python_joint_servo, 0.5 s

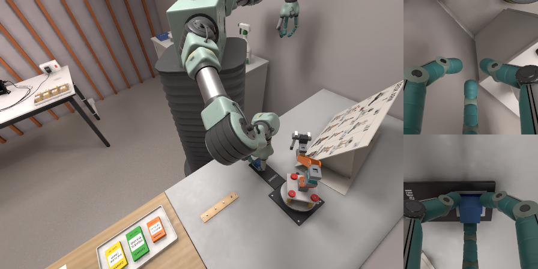R joints 62 69 -112 126 -151 72 127, 271 -339 27, -2 -1 -100, -23 97 -1, 28, tips 0 -22 147, 18 11 147, -21 11 146. L joints 75 63 -61 120 143 -136 137, 405 325 315, 0 0 -100, -87 -50 0, 25, tips 0 21 146, 18 -10 146, -18 -10 146. Torso joints 439. Base. Camera 205 -814 725, -23 65 -72, 97 18 -14
right.servo_j([1.077, 1.201, -1.950, 2.200, -2.627, 1.261, 2.218])
right.gripper.move(0.028)
right.move_thumb(0.000, -0.022, 0.147)
right.move_index(0.018, 0.011, 0.147)
right.move_middle(-0.021, 0.011, 0.146)
left.servo_j([1.317, 1.096, -1.067, 2.100, 2.498, -2.372, 2.391])
left.gripper.move(0.025)
left.move_thumb(0.000, 0.021, 0.146)
left.move_index(0.018, -0.010, 0.146)
left.move_middle(-0.018, -0.010, 0.146)
torso.move(0.439)
base.move(0.000, 0.000, 0.000)

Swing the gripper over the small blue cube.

right.gripper.move(0.041)
right.move_thumb(0.000, -0.029, 0.147)
right.move_index(0.025, 0.015, 0.147)
right.move_middle(-0.025, 0.013, 0.146)
left.servo_j([1.316, 1.097, -1.066, 2.101, 2.497, -2.372, 2.391])
left.gripper.move(0.026)
left.move_middle(-0.018, -0.011, 0.147)
